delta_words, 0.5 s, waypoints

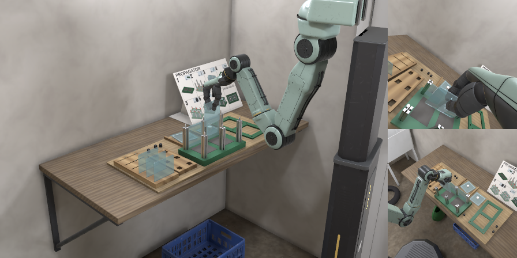R 83 796 2004, -3 100 2, -70 -4 71, 0, tips 19 46 148, 31 62 150, 9 64 149, -13 51 67. Base. Camera 1913, 0 41 91, 100 0 0

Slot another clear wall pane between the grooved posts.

R right 84 up 7 away 38 tipaway 1t501515495i498491497m499494497r500499500
